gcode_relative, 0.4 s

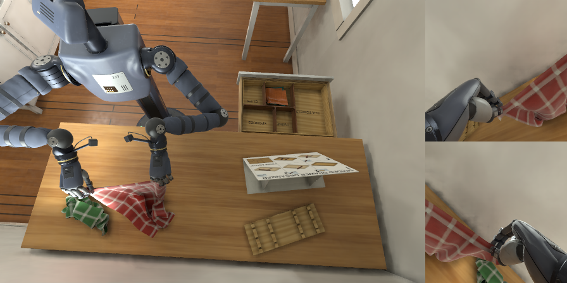R 544 -114 413, 34 3 -94, 94 7 34, 0, tips 16 42 123, 21 57 125, 5 56 125, -12 52 122, -28 54 109. L 544 160 412, 34 -2 -94, -94 7 -35, 0, tips 14 -39 125, 21 -51 126, 4 -49 126, -12 -47 121, -27 -49 109. Base. Camera 659 343 1202, -30 5 -95, 13 99 1

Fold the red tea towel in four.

T1 G91 G1 X0.1 Y-0.5 Z18.2
T2 G91 G1 X0.8 Y-0.4 Z19.0
